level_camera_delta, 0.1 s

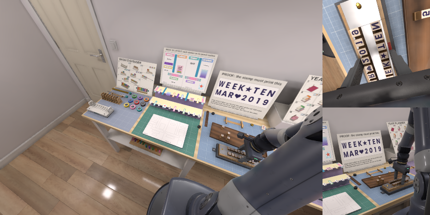R 464 645 235, -9 100 4, 37 -1 93, 57. Base. Camera 686, 0 72 69, 100 0 0

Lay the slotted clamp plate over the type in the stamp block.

R500500499500500500511 B500500500
